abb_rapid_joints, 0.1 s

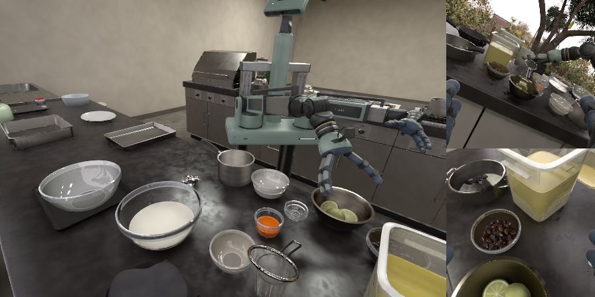R joints -8 102 186 6 -52 86, 820 -47 180, 75 19 -63, 20 -98 -5, 126, tips 0 -82 141, 12 80 143, -12 80 143. L joints 46 92 51 86 -92 28, 545 332 208, 69 -72 -7, -63 -64 43, 126, tips 0 75 145, 12 -74 147, -12 -74 147. Torso joints 577. Camera 1262 -418 492, -90 7 -42, 6 100 3
T_ROB_R: MoveAbsJ [-7.5,102.2,185.8,6.3,-51.9,85.5], vmax, fine, tool0;
T_ROB_R: g_MoveTo 126.1;
T_ROB_R: Set_thumb [0.0,-81.7,141.3];
T_ROB_R: Set_index [11.5,79.9,142.8];
T_ROB_R: Set_middle [-11.5,79.9,142.8];
T_ROB_L: MoveAbsJ [45.9,92.3,50.6,86.1,-92.4,27.9], vmax, fine, tool0;
T_ROB_L: g_MoveTo 126.1;
T_ROB_L: Set_thumb [0.0,75.2,145.4];
T_ROB_L: Set_index [11.5,-74.1,146.5];
T_ROB_L: Set_middle [-11.5,-74.1,146.5];
Set_torso [577.2];

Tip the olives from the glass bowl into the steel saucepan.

T_ROB_R: MoveAbsJ [-10.6,98.5,223.9,6.5,-45.3,83.7], vmax, fine, tool0;
T_ROB_R: Set_thumb [0.0,-81.6,141.4];
T_ROB_R: Set_index [11.5,80.1,142.3];
T_ROB_R: Set_middle [-11.5,80.1,142.3];
